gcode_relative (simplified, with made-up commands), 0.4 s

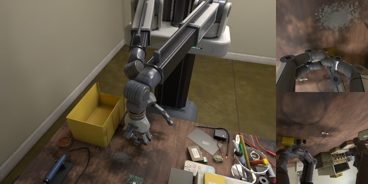R 644 34 43, 50 48 -72, -54 82 18, 126, tips 0 -75 145, 12 74 147, -12 74 147. L 708 -11 16, -1 0 -100, -20 -98 0, 0, tips 0 7 128, 12 -1 129, -12 -5 128. Camera 1164 144 638, -75 -25 -62, -31 95 0

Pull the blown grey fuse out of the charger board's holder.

T1 G91 G1 X-0.4 Y0.4 Z-0.1 A0.0 B0.0 C0.0 S116.6
T1 M100 (thumb) 0.0 3.8 1.8
T2 G91 G1 X0.0 Y-0.1 Z0.0
T2 M100 (thumb) 0.0 2.8 2.9
T2 M100 (index) 0.0 -3.2 1.5
T2 M100 (middle) 0.0 -2.4 2.3
